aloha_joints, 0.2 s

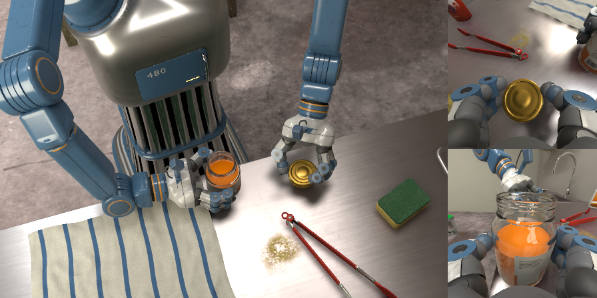R joints 17 74 1 89 76 68 -75, 506 -6 46, 17 98 -8, 98 -17 0, 71, tips 0 -46 116, 15 47 118, -15 47 118. L joints 16 49 1 110 121 23 -98, 565 153 57, 59 -45 -67, -69 -70 -14, 50, tips 0 37 116, 15 -30 116, -17 -41 118. Torso joints 295. Camera 1032 -158 1126, -47 15 -87, 38 92 -5
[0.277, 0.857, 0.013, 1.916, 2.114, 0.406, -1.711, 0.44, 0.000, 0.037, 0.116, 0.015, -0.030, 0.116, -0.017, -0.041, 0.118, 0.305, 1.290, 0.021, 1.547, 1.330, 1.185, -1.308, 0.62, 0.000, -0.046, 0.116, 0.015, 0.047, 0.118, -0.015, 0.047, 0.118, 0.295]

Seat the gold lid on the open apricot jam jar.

[0.134, 0.731, -0.068, 2.029, 2.345, 0.416, -1.763, 0.31, 0.000, 0.030, 0.114, 0.015, -0.030, 0.116, -0.014, -0.027, 0.116, 0.305, 1.289, 0.021, 1.548, 1.330, 1.185, -1.309, 0.60, 0.000, -0.045, 0.116, 0.015, 0.047, 0.117, -0.015, 0.047, 0.117, 0.295]
